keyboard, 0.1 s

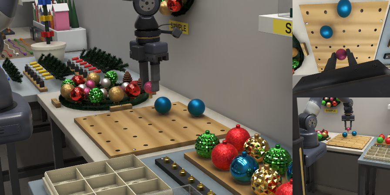R -2 318 1284, 1 100 -1, 61 -1 -79, 34. Base. Camera 423, -1 26 96, 100 4 0

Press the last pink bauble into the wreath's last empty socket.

> a6 r1 w22 x4
